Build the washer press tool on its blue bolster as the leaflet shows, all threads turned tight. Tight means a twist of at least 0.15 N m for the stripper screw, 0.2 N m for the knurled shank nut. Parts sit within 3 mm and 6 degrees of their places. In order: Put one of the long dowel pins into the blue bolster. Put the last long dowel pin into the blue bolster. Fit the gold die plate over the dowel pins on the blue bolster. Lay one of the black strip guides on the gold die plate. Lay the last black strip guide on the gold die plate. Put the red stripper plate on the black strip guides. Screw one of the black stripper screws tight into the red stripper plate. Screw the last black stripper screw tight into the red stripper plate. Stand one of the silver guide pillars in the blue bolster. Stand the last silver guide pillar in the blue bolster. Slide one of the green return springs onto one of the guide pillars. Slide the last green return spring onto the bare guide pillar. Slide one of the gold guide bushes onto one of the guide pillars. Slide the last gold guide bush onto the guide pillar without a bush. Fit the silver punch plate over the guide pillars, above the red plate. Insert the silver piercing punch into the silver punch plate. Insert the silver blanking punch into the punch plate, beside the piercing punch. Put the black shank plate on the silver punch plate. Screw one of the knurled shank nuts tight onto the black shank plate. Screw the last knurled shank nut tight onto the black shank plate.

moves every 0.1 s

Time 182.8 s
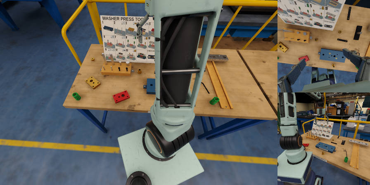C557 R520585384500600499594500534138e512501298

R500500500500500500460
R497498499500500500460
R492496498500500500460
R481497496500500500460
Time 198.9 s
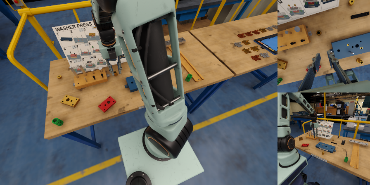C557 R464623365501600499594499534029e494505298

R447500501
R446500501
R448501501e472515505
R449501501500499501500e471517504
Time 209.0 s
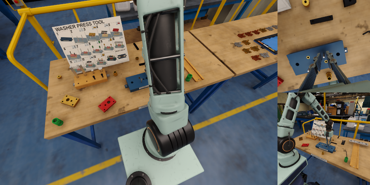C557 R518640380500600500594500535020e506510316

hold
hold
R500493500
R499485499
R492476497500499500500
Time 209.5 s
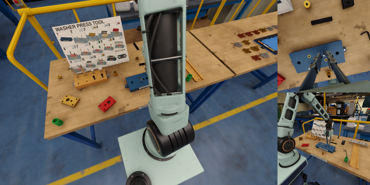C557 R517636379500600500594500535020e507509314

R483471493500497500540
R469476488500495500540
R457485483500494500540
R452493482499493500540
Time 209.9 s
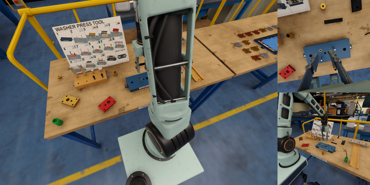C557 R503627374500600500591499542049e506504304

R450496481499491500540
R451499481500490500528
R450499481500490501500
R449500480499490501500
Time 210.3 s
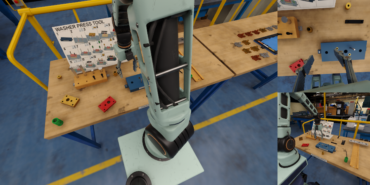C557 R481626365501600500584499555084e502503299

R450500481499489501500
R451500481500488501500
R450500480500488501500
R450500480500488500500
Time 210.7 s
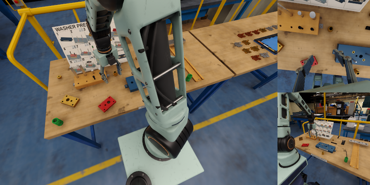C557 R459626357500600500573500569084e497504296

R450500481500488500500
R452501481500488501500e480506497
R451500481500488501500
R450500481500489501500
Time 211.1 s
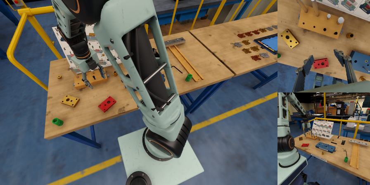C557 R438626348501600500559499581084e488506295

R451500481499489501500
R452500481499489501500
R451501481500489501500
R451503481500490501500
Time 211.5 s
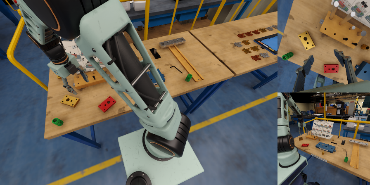C557 R417627340500600500545500589084e479511295

R452506481500491500500
R454511482500492500500
R457517483500493501500
R468523488500494501500
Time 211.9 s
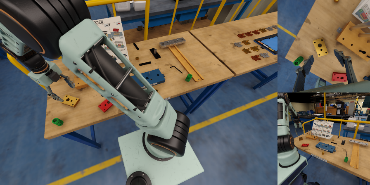C557 R398632333501600500534500594084e467520296

R480527492500495501500
R490525496
R496518499
R500510500
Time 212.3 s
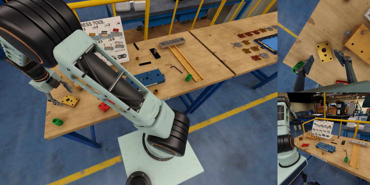C557 R393642331500600500531500595084e461526297

R501506500
hold
R500500501
hold
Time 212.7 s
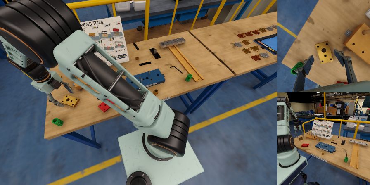C557 R394643331500600500531500595084e460526297

hold
hold
R501505501501499500500
R502510503
R502516502
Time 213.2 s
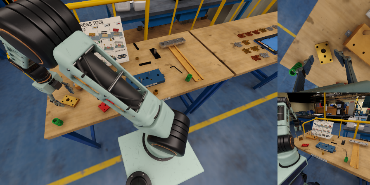C557 R394645332500600501530500595084e460527298

R501518501
R500515500
R500508500
hold
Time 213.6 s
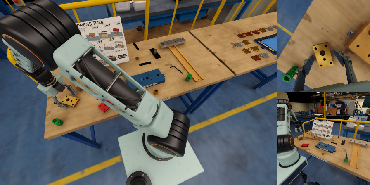C557 R394651332500600500530500595084e458530299

hold
R500500500500500500465
hold
hold
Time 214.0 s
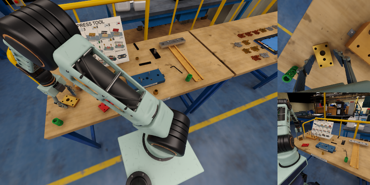C557 R394651332500600500530500595075e458530299

hold
hold
hold
hold
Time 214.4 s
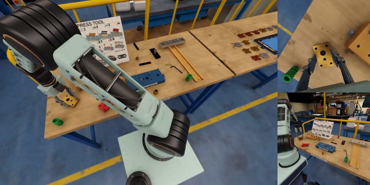C557 R394651332500600500530500595057e458530299

hold
R500494500
R501485501500501500500e504493494
R504469502500506501500
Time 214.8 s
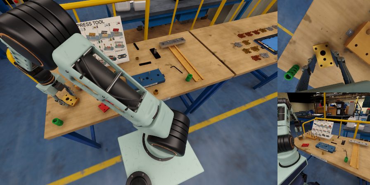C557 R395647332500600500532500595057e459529298

R509458503500512501500
R521455507500518500500
R533460511500522499500
R543471514500525500500
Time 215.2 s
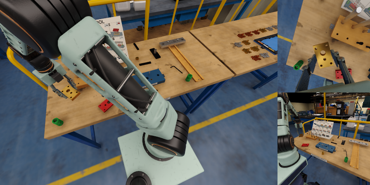C557 R406630336500600501558500582057e468518294

R548481516499527500500
R550490517499529500500
R552494518500531499500
R550497517500532499500
